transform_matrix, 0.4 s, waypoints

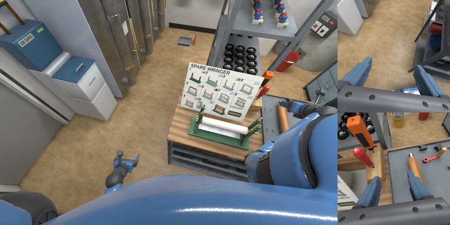R 404 -716 1061, 66 -29 -70, -41 -91 0, 60. L 334 193 822, 66 -13 -74, -27 -96 -7, 94. Base. Camera 96 -11 1682, 50 -8 -86, -16 -99 0
right matrix: 0.636 -0.408 0.655 0.404 -0.285 -0.913 -0.291 -0.716 0.717 -0.002 -0.697 1.061; gripper: 0.060
left matrix: 0.702 -0.270 0.659 0.334 -0.249 -0.960 -0.127 0.193 0.667 -0.075 -0.741 0.822; gripper: 0.094
base: 0.000 0.000 0.000

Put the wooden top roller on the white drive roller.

right matrix: 0.632 -0.410 0.658 0.372 -0.283 -0.912 -0.297 -0.797 0.722 0.001 -0.692 0.950
left matrix: 0.702 -0.269 0.659 0.334 -0.249 -0.960 -0.127 0.193 0.667 -0.075 -0.741 0.822
